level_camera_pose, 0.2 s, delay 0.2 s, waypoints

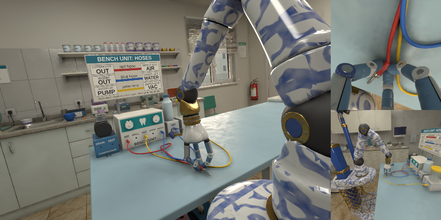R 88 285 491, 8 99 -12, 87 -1 49, 5, tips 0 -14 145, 5 8 143, -5 8 143. Base. Camera 299, -2 16 99, 99 12 0
R522571373508599488587499549005t500500500i500500500m500500500 B500500500

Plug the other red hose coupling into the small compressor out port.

R522572373507599488588500547044t500536472i466475459m534475459
